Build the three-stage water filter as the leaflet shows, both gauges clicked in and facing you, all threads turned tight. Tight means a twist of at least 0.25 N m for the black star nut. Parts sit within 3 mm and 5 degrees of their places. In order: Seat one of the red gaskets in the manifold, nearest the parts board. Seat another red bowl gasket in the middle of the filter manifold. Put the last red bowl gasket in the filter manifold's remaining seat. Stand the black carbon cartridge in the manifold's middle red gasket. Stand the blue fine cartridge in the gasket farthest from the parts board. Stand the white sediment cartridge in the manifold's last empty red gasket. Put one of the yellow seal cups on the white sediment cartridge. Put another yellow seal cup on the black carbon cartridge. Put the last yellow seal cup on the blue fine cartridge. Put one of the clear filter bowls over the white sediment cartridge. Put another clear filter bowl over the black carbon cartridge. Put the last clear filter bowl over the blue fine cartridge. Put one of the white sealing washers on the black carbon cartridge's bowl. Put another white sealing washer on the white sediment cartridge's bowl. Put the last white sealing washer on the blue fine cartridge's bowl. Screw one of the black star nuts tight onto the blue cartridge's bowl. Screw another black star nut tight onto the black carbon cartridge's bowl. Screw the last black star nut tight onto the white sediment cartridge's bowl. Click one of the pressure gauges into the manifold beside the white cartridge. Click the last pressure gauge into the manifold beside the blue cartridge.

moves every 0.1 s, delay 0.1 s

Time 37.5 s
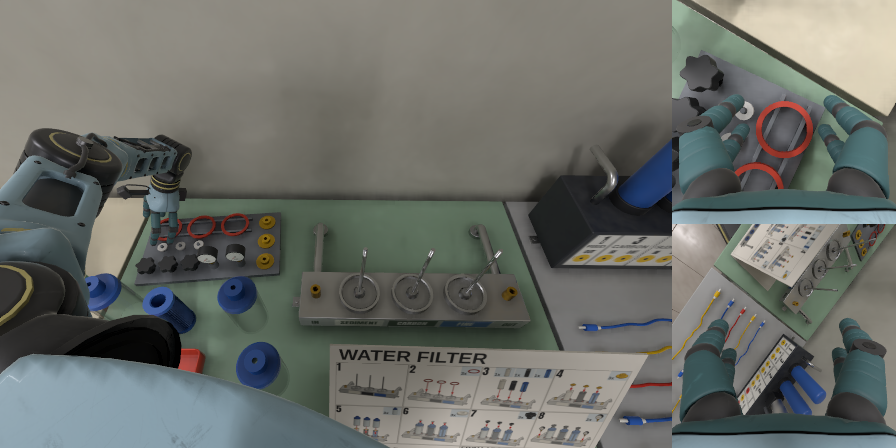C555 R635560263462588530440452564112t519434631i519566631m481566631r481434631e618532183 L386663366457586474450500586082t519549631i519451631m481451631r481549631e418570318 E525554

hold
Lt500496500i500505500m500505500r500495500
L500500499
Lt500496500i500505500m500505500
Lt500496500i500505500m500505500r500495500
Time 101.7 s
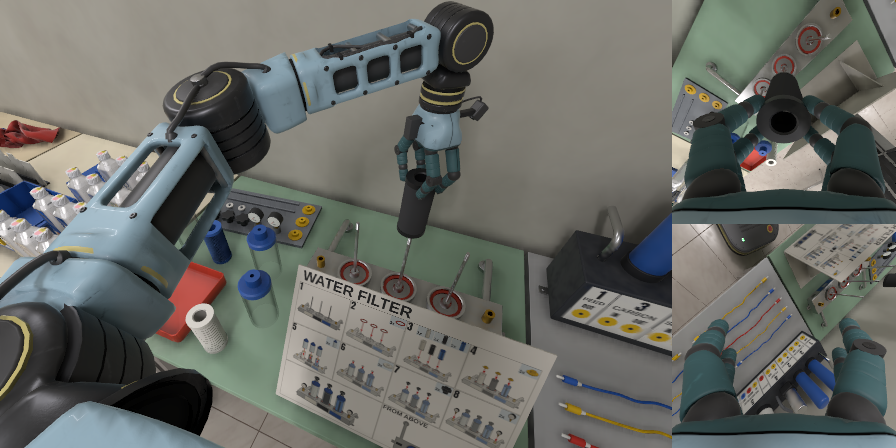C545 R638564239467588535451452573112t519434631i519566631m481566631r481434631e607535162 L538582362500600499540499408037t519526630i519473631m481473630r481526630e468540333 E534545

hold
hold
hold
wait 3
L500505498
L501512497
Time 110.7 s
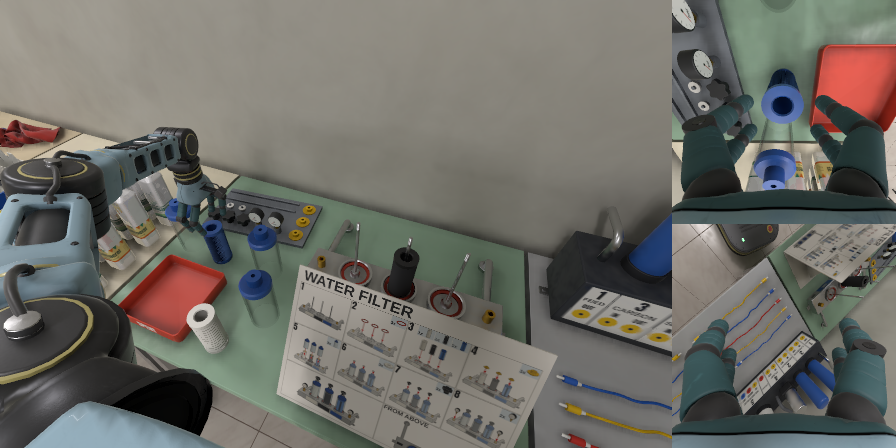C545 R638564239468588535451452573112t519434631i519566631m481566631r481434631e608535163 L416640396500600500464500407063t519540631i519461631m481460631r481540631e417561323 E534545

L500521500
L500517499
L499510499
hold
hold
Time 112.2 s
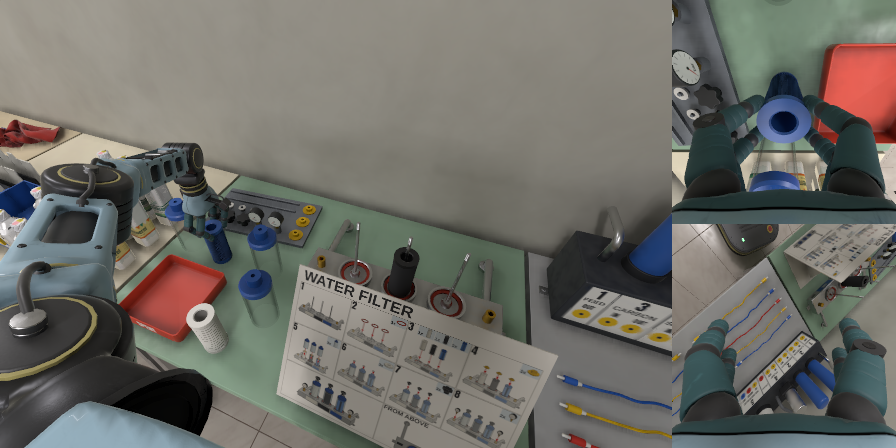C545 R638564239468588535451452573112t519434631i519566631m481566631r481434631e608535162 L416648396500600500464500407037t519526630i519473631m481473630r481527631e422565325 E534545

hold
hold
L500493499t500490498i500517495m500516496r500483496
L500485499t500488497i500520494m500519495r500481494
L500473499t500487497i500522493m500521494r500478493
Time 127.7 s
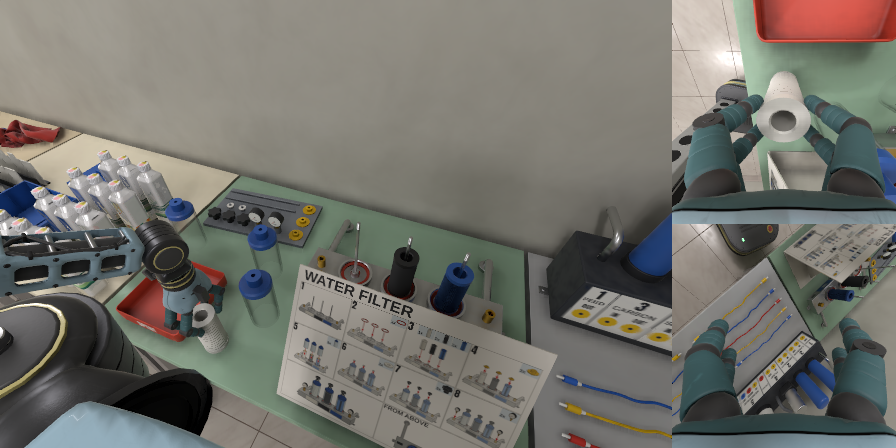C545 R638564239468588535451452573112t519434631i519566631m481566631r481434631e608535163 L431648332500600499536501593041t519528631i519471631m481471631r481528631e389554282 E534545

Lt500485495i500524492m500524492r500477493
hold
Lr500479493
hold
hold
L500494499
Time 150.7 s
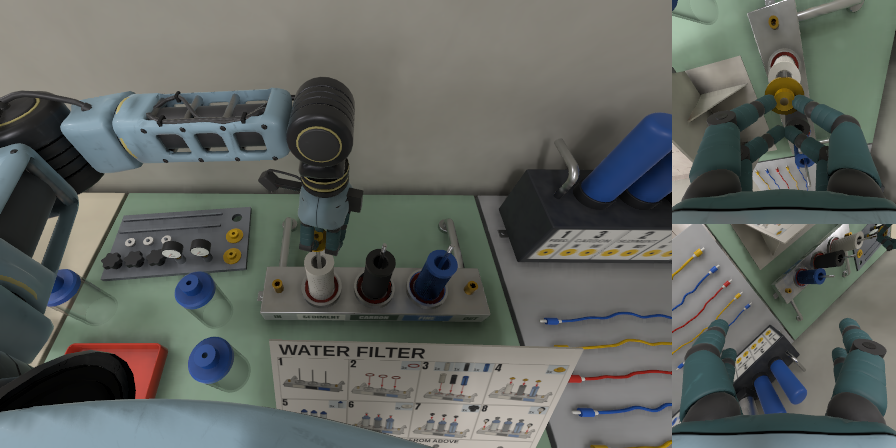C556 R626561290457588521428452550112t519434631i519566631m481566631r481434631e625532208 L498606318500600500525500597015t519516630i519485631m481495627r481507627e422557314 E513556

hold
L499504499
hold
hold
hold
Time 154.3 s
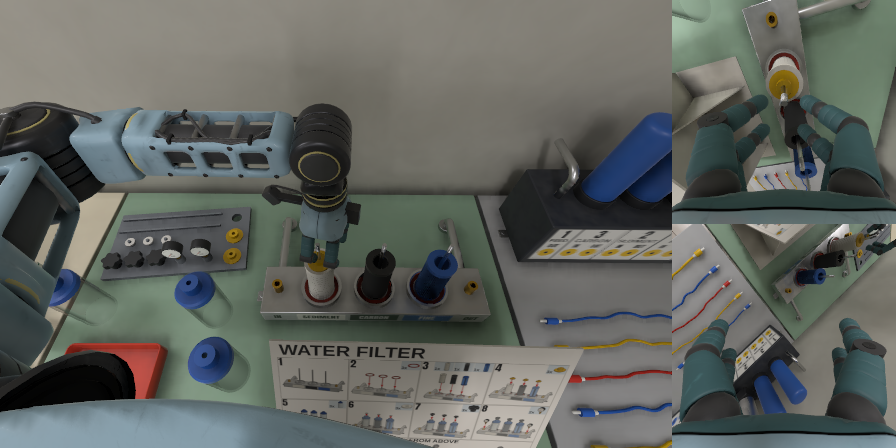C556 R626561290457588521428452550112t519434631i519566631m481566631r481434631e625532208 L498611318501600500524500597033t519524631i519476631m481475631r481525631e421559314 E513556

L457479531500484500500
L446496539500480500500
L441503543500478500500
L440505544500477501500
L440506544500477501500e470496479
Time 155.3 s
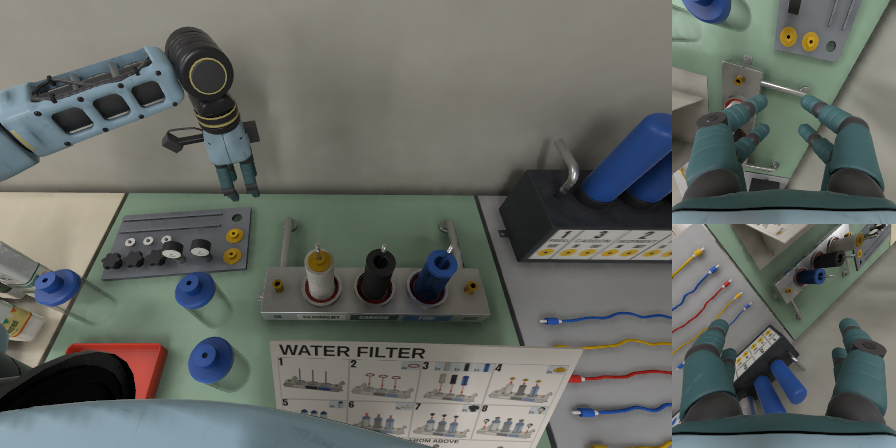C556 R626561290457588521428452550112t519434631i519566631m481566631r481434631e625532208 L456607349500600499470501595033t519525631i519475631m481475631r481525631e398554300 E513556

L455544532501483501500
L465556524501487501500
L475564517501491501500
L484569510501494501500
L491571505e512521506
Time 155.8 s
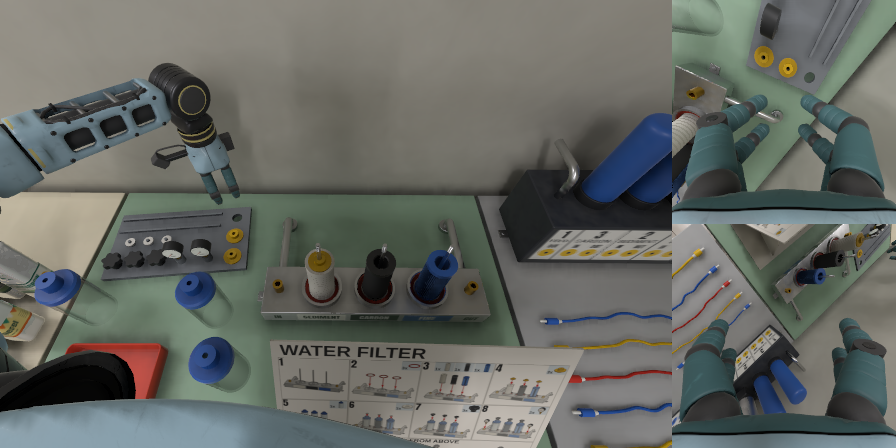C556 R626561290457588521428452550112t519434631i519566631m481566631r481434631e626532208 L440627360500600499451501587034t519525631i519475631m481475631r481525631e397559298 E513556

L496570501e514521507
L499564499
L500552498
L501539498
L501523499
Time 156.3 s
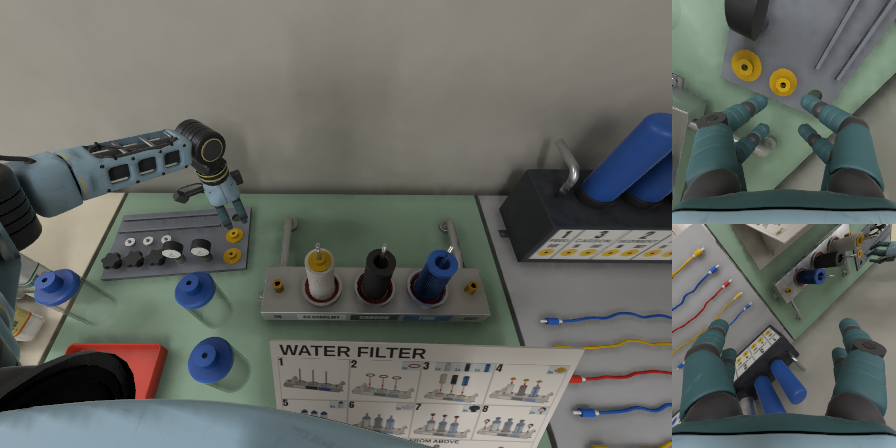C556 R626561290457588521428452550112t519434631i519566631m481566631r481434631e626532208 L439651361500600499449500586034t519525631i519475631m481475631r481525631e402567300 E513556

L500511499
L500504499
hold
hold
hold
hold
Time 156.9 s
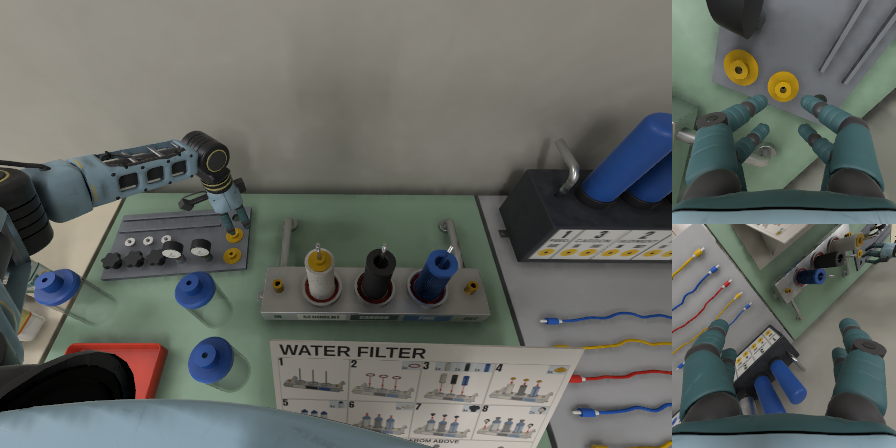C556 R626561290457588521428452550112t519434631i519566631m481566631r481434631e626532208 L439657361499600500450500586034t519525631i519475631m481475631r481525631e404570301 E513556

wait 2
L500506499
L501513499
L501520498
L500523499
L500521499
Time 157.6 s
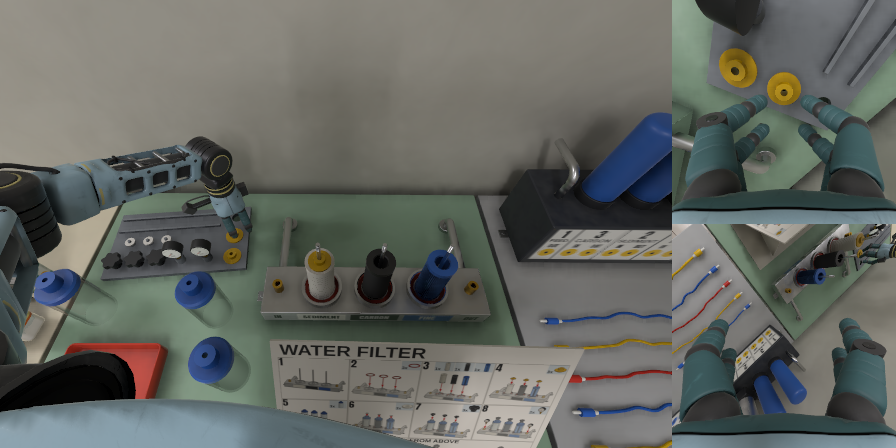C556 R626561290457588521428452550112t519434631i519566631m481566631r481434631e626532208 L439660361500600500450500586034t519525631i519475631m481475631r481525631e406571301 E513556

L499517499
L499510499
hold
hold
Lt500494500i500505500m500505500r500494500
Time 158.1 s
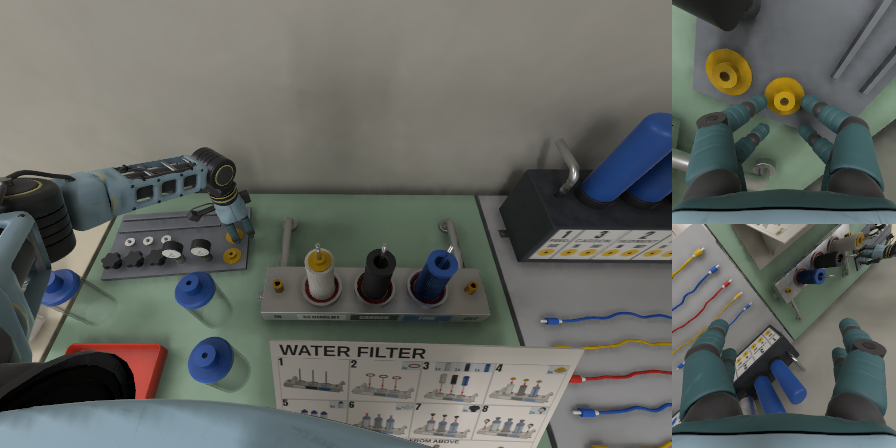C556 R626561290457588521428452550112t519434631i519566631m481566631r481434631e626532208 L439667361500600500450500586034t519525631i519475631m481475631r481525631e408574302 E513556

Lt500490500r500490500
Lt500495500i500505500m500505500r500495500
Lt500495500i500505500m500505500r500495500
Lt500502500i500505500m500505500r500497500
Lt500498499i500503499m500503499r500497499
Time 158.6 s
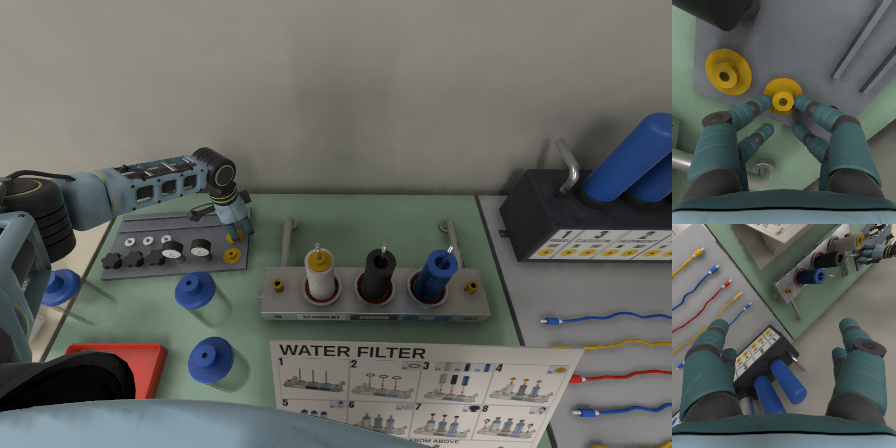C556 R626561290457588521428452550112t519434631i519566631m481566631r481434631e626532208 L439667361499600500450500586022t519518631i519480631m481481631r481518631e408574302 E513556

Lt500494498i500509497m500508497r500492497
Lt500492498i500509497m500508497r500491497
Lm500506498r500493498
Li500509497m500505499r500495499
Lt500493498i500511496m500504498r500495498
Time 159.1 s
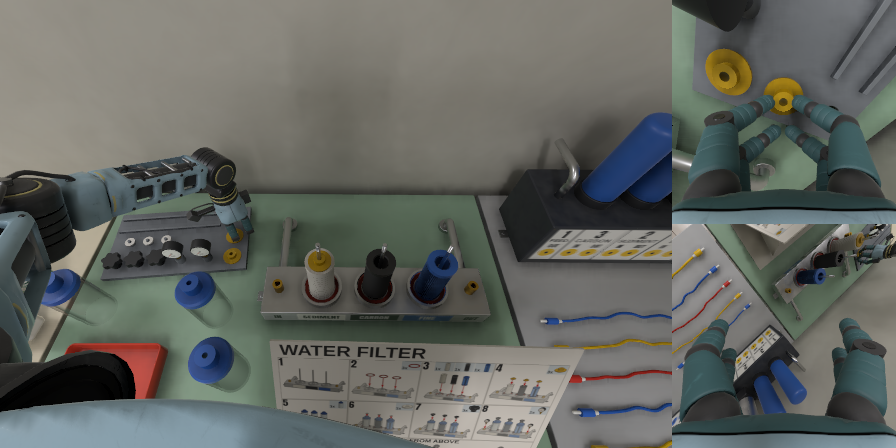C556 R626561290457588521428452550112t519434631i519566631m481566631r481434631e626532208 L439667361499600500450500586016t519515630i519483631m481490628r481509628e408574302 E513556

Lt500492497i500513495m500505498r500495498
Lt500491497i500514495m500505498r500495498
Lt500490497i500516495m500506498r500494498
Lt500490496i500517493m500507497r500494497
L500496499t500489496i500518493m500508497r500493497
L500491499t500490496i500516493m500506497r500494497
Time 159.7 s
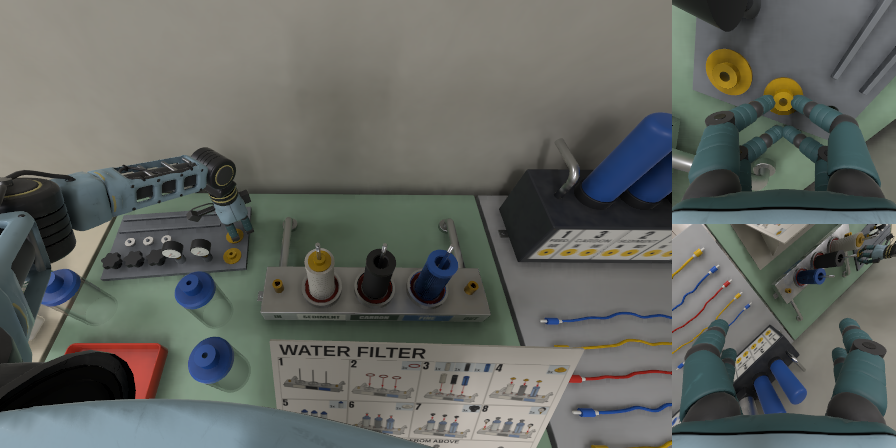C556 R626561290457588521428452550112t519434631i519566631m481566631r481434631e626532208 L439667361499600500450500586015t519515631i519483631m481493628r481505628e408574302 E513556

L499481499t500491497i500514495m500504498r500496498
L499471499t500493498i500512496m500502499r500498499
L500458499t500494498i500511497m500501500r500499500
L500445499i500510497m500500501r500501500
L499436499t500494498i500509497m500499500e484472497
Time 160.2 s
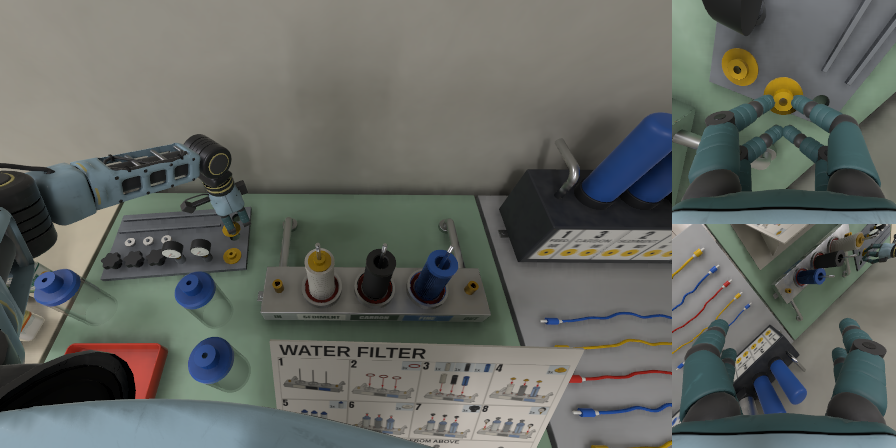C556 R626561290457588521428452550112t519434631i519566631m481566631r481434631e626532208 L439656361499600500450499586016t519515631i519483631m481492628r481506628e405571301 E513556

L499430499t500496499i500507498m500498501r500502501e485472496
L500429499i500506498m500497501r500502501
L502428498499501499500r500502501
L506429495499503500500t500496499r500502501
L513430492499505500500t500497499i500505498m500498500r500503501
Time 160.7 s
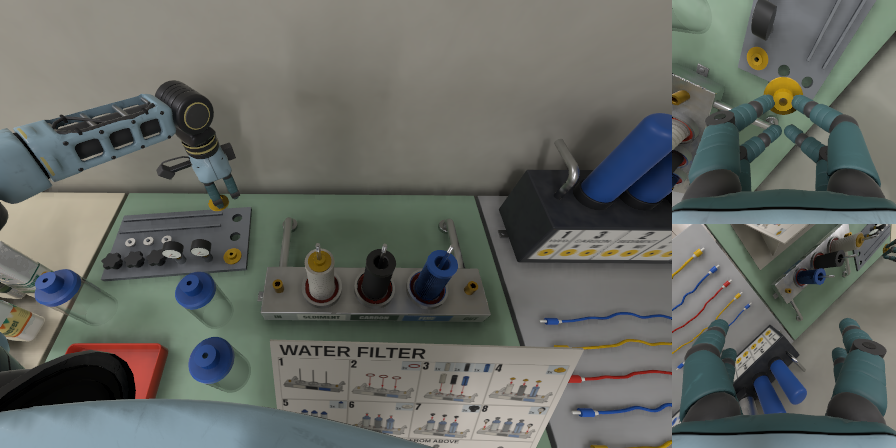C556 R626561290457588521428452550112t519434631i519566631m481566631r481434631e626532208 L440632361500600501450499587016t519515631i519483631m481490629r481508629e398561298 E513556

L523435487499508500500
L535443481499512500500i500504498m500498500
L546456475499516500500t500495498i500508497m500501499r500498499e511487512
L554470471499519500500t500492497i500513496m500506498r500493497
L559482468499520500500t500490496i500517494m500511496r500489495
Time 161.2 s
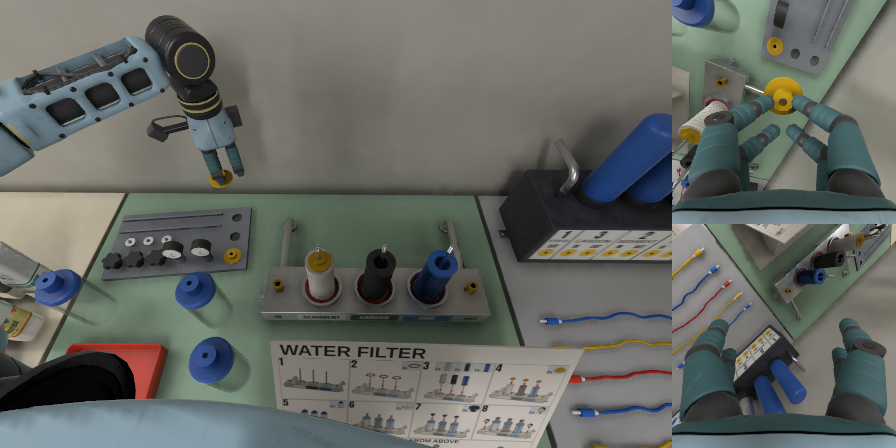C556 R626561290457588521428452550112t519434631i519566631m481566631r481434631e626532208 L452605355500600500463499593016t519515631i519483631m481488629r481510629e398554299 E513556

L562491466499521500500t500488495i500520492m500512495r500488494
L563496465499522500500t500489496i500517493m500508497r500493497
L563499465500522499500t500491497i500515495m500504498r500496498
L563500465500522499500t500492497i500513495m500502499r500498499
L563500465500522499500t500493498i500511496m500501500r500499500e543502522
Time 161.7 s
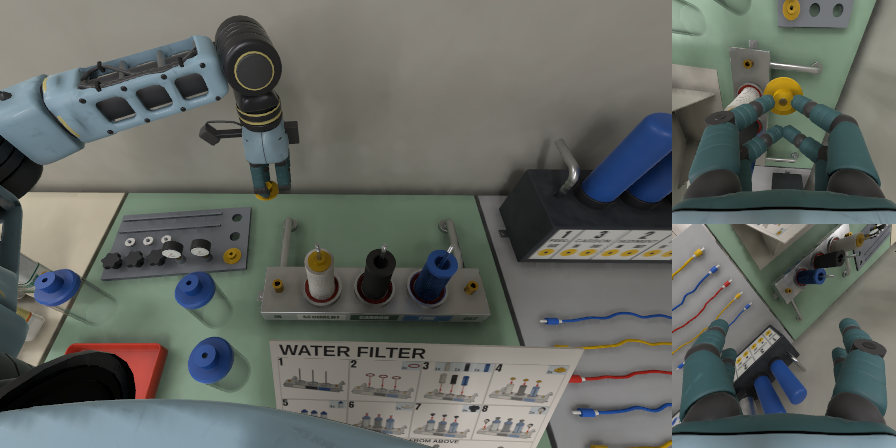C556 R626561290457588521428452550112t519434631i519566631m481566631r481434631e625532208 L477602342499600500492500600015t519515631i519483631m481493628r481505627e408553307 E513556

L563500465499522499500t500494498i500510497m500500501r500501500e546500521
L563499465499523499500t500495498i500509497e549498519
L562500464500523499500i500508497m500499500r500501500
L562499464500522499500t500496499i500507498m500498500r500502501
L560500466500521499500
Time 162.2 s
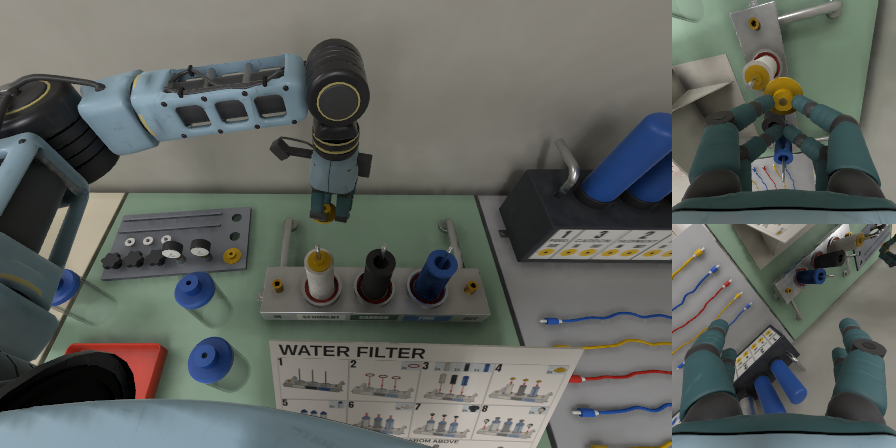C556 R626561290457588521428452550112t519434631i519566631m481566631r481434631e625532208 L504602329499600500524500597016t519515631i519483631m481492629r481507628e426554316 E513556

L556500468500520499500t500493498i500511496m500502499r500498499
L548500472500518499500i500512496m500503499r500497499
L537499478500514499500
L524499485500509499500t500494498i500510497m500501500r500499500
Lt500495499i500508498m500499501r500501501
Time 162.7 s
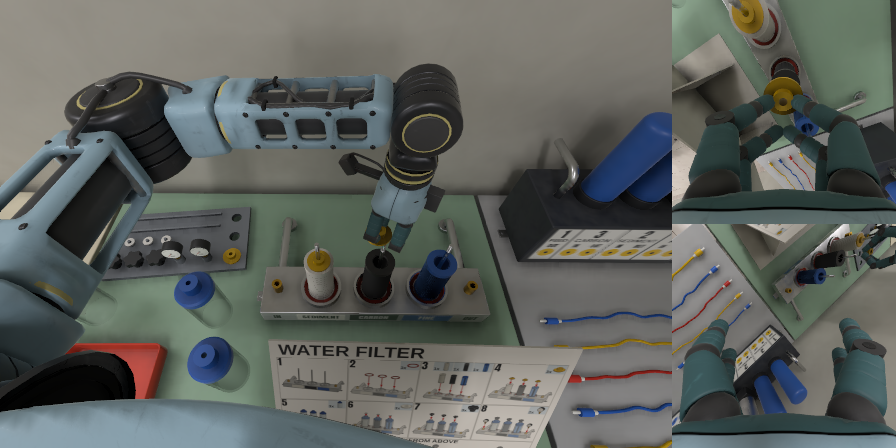C556 R625561290457588521428452550112t519434631i519566631m481566631r481434631e625532208 L524602318499600500547500588016t519515631i519483631m481492628r481506628e447554319 E513556

Lt500496499i500506498m500497501r500503501
Lt500497499i500505498m500496501r500504501
Lm500496501r500504501
Lt500498499i500504499m500497501r500503501
Li500505499
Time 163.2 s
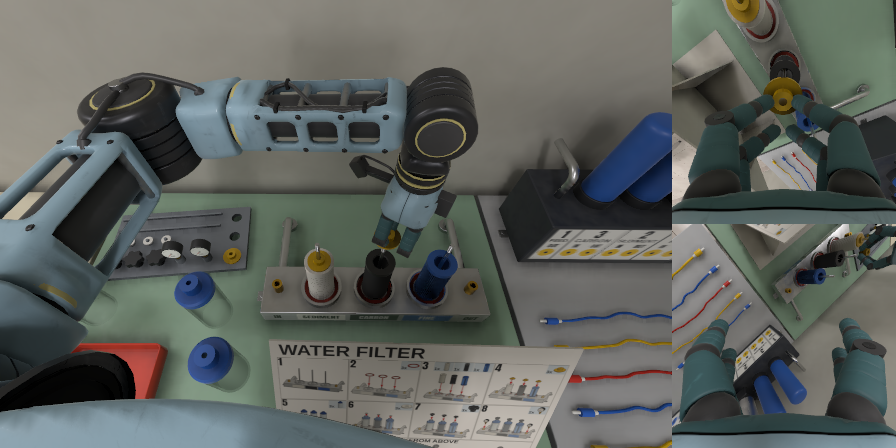C556 R625561290457588521428452550112t519434631i519566631m481566631r481434631e625532208 L527602317500600500550500587017t519515631i519482631m481488629r481510629e450554318 E513556

Lt500495498i500510497m500503499r500497499
Lt500492497i500513495m500507497r500493497
Li500514495m500508497r500492497
Li500513495m500505498r500495498
Li500511496m500502499
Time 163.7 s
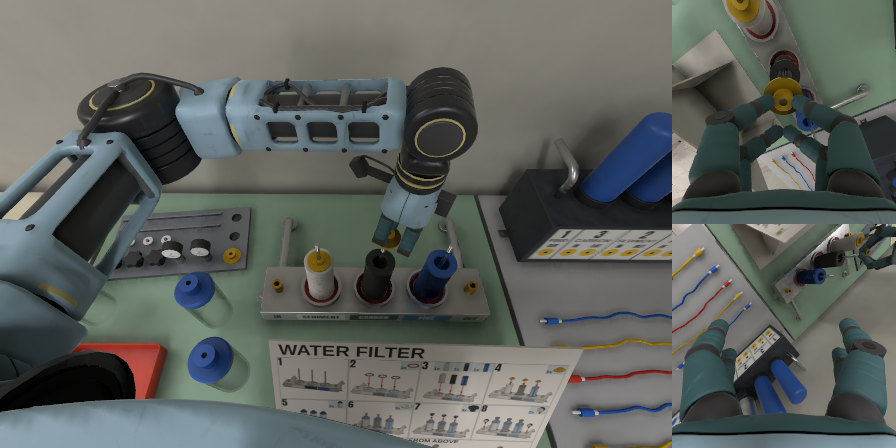C556 R625561290457588521428452550112t519434631i519566631m481566631r481434631e625532208 L526602317500600500550500587015t519515631i519483631m481492628r481506628e450554318 E513556

Lt500494498i500510497m500500501r500500501
Li500508498m500499501r500501501
Lt500495499m500498501r500502501
L499502499t500496499i500506498m500497501r500503501
L499506501t500497499i500505498m500496501r500504501
L499512501t500498499
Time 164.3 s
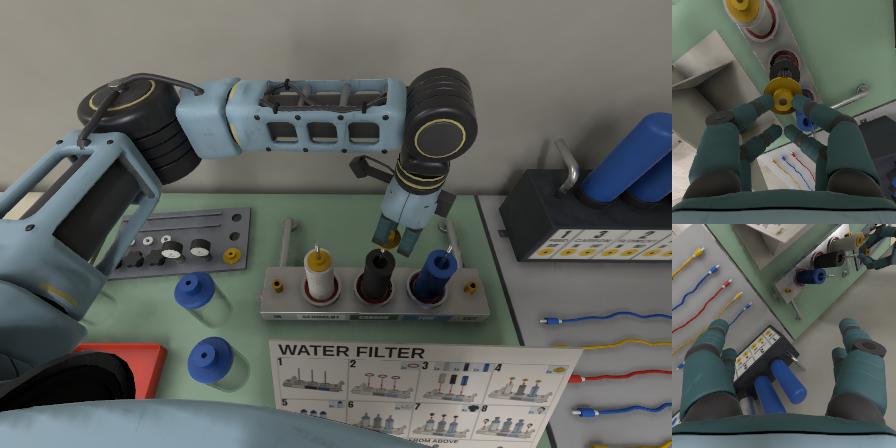C556 R625561290457588521428452550112t519434631i519566631m481566631r481434631e625532208 L526602317500600500550500587016t519515631i519482631m481490629r481508629e450554318 E513556

L498518501i500504499m500497501r500503501
L498519500i500505499
L498518499t500494499i500510497m500504499r500496499
L499513499t500491497i500515494m500509496r500491496
Li500514495
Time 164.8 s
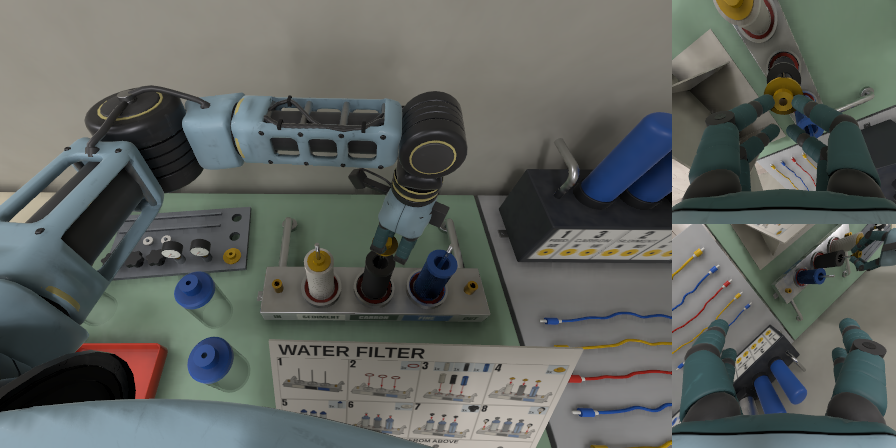C556 R625561290457588521428452550112t519434631i519566631m481566631r481434631e625532208 L526609317500600500550500587016t519515631i519483631m481489630r481509629e450557318 E513556

Lt500494498i500510497m500503499r500498499
Lt500495499i500508498m500498501r500502501
Lt500496499i500506498m500497502r500503502
Lt500497499i500505498m500496501r500504501
L498500499t500498499i500504498m500496501r500504501
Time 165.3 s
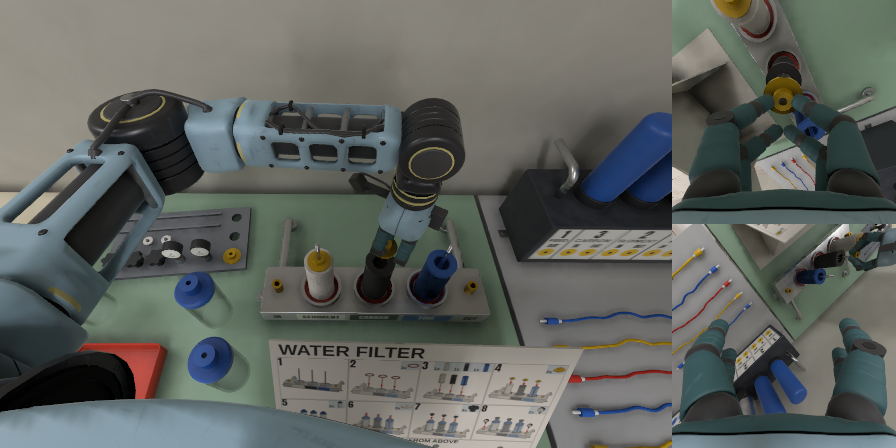C556 R625561290457588521428452550112t519434631i519566631m481566631r481434631e625532208 L527610317500600500550500587016t519515631i519483631m481491629r481508629e450558318 E513556

L498506499i500504499m500496501r500504501
L498513499
L498523499t500497499i500505498m500499500r500501500
L499529499t500495498i500509497m500503499r500497499
L499528499i500510497m500504499r500495499e502510498
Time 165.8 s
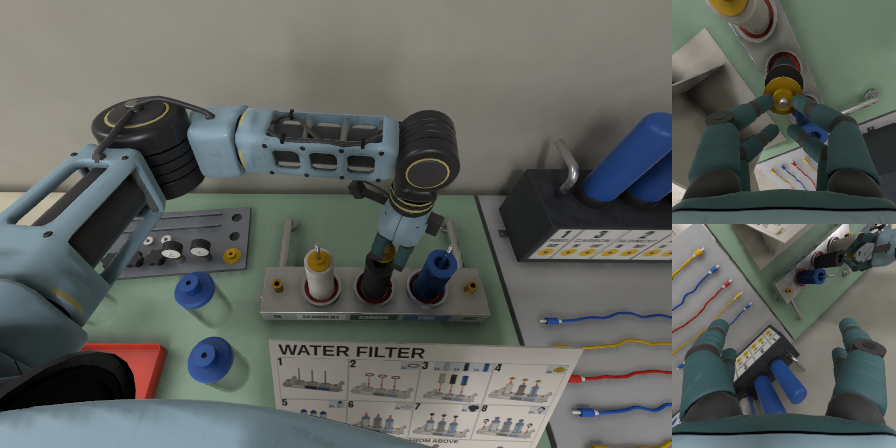C556 R625561290457588521428452550112t519434631i519566631m481566631r481434631e625532208 L526615317500600500550500587017t519515631i519482631m481487630r481512630e450560318 E513556

L499523499t500493498i500511496m500506498r500494498e502508498
L499517499t500493498i500512496m500505498r500495498e502504499
L498513499t500494498i500510497m500502499r500498499
L498508499t500495499i500507498m500499501r500502501
Lt500496499i500506498m500497501r500503501
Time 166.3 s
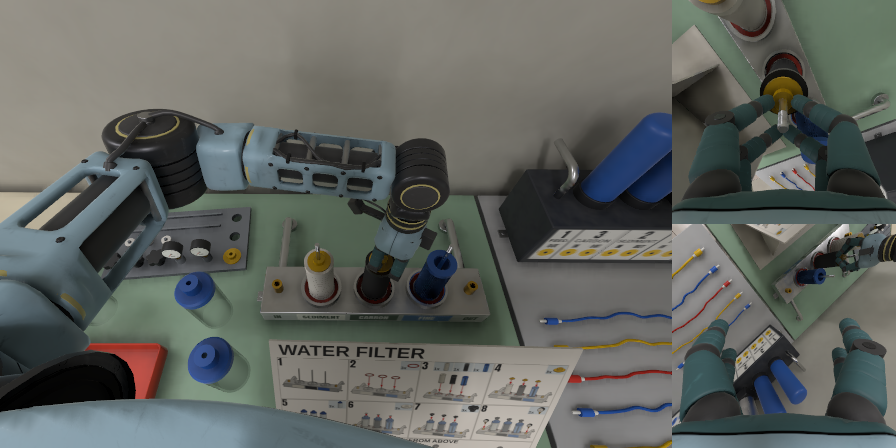C556 R625561290457588521428452550112t519434631i519566631m481566631r481434631e625532208 L526624317500600500550500587016t519515631i519483631m481492628r481506628e450563317 E513556

Lt500497499i500505498m500496501r500504501
Li500504499m500496501r500504501
Lt500498499r500503501
Li500504499
Lt500499499i500502499r500500501
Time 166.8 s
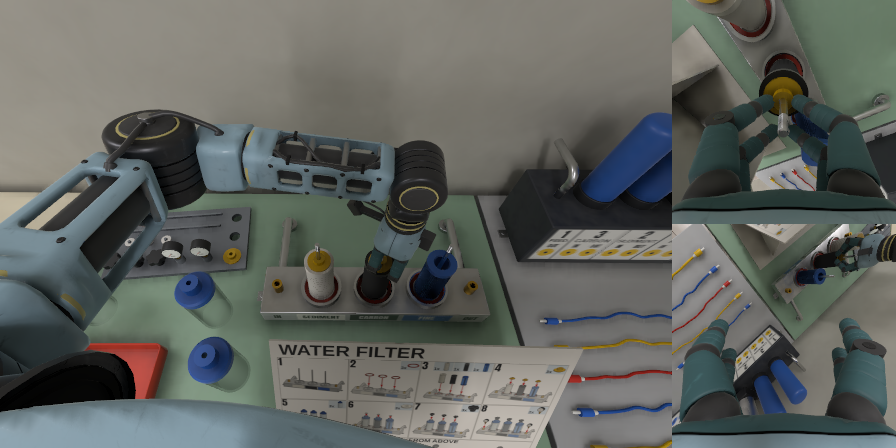C556 R625561290457588521428452550112t519434631i519566631m481566631r481434631e625532208 L526624317500600500550500587017t519516631i519482631m481487630r481511630e450563317 E513556

Lt500499500i500500499m500501500r500499500
Lt500502500i500498500m500499500r500501499
Lt500504500i500496500m500496500r500504499
Lt500508500i500493500m500492500r500509500
Lt500508500i500493500m500492501r500510501
Li500497500m500493501
Lt500501500i500501500r500505501
Li500502500r500503501
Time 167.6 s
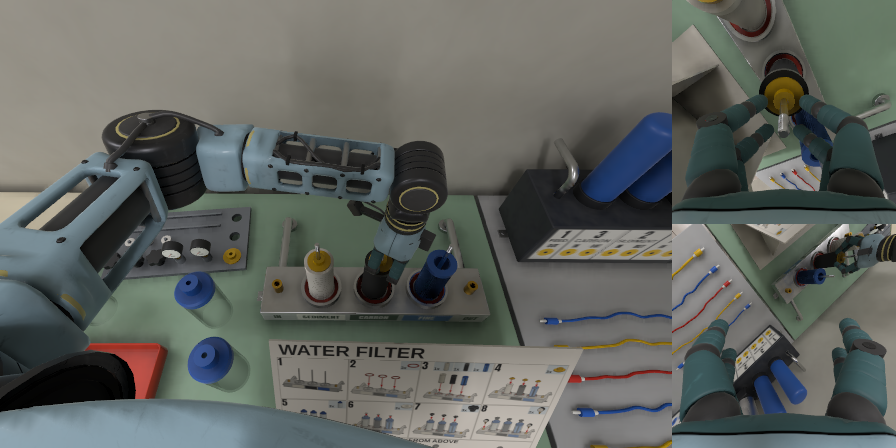C556 R625561290457588521428452550112t519434631i519566631m481566631r481434631e625532208 L526625317500600500550500587033t519524631i519475631m481480630r481520630e450563317 E513556

hold
hold
L499494499
L499486499
L499474499
L498463500t500502500i500498500m500497500r500503500
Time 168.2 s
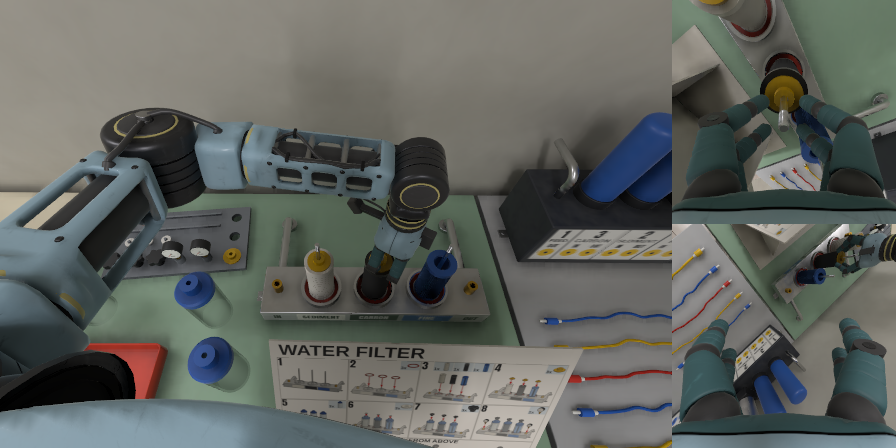C556 R625561290457588521428452550112t519434631i519566631m481566631r481434631e625532208 L526622317500600500550500587030t519524631i519477631m481478631r481522631e450563317 E513556

L496451501500499500500
L489446503500497500500r500502500
L472457508500493501500
L454475515500487501500
L440492520499483501500
